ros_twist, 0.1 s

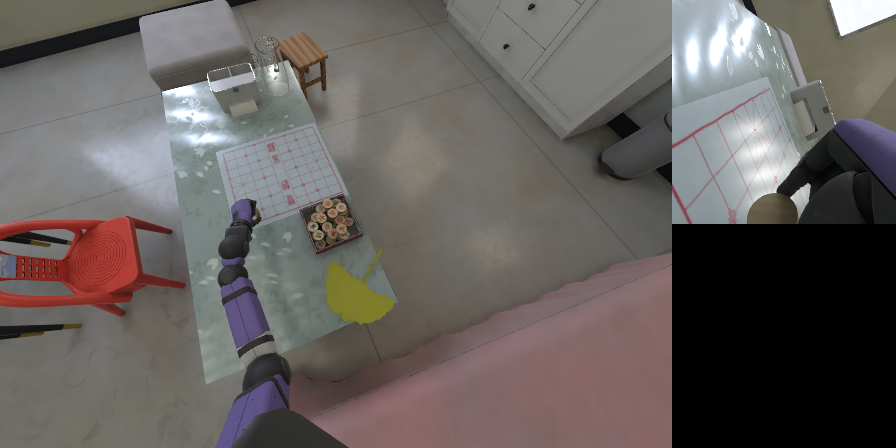R 407 450 68, 53 -2 -85, 44 86 26, 16, tips 16 20 122, 15 71 123, 7 32 77, -8 29 70, -17 31 61. Base. Camera 249 27 815, 32 17 -93, 47 -88 0

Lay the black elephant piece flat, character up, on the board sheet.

twist: {linear: {x: -0.001, y: 0.052, z: -0.008}, angular: {x: -0.29, y: -0.32, z: 0.50}}
gripper: {position: 0.002}
thumb: {thumb_x: 0.004, thumb_y: 0.010, thumb_z: 0.001}
index: {index_x: 0.000, index_y: 0.000, index_z: 0.000}
middle: {middle_x: 0.001, middle_y: 0.010, middle_z: -0.009}
ring: {ring_x: 0.001, ring_y: 0.006, ring_z: -0.014}
little: {little_x: 0.000, little_y: 0.000, little_z: 0.000}
cmd_vel: {linear: {x: 0.000, y: 0.000}, angular: {z: 0.00}}
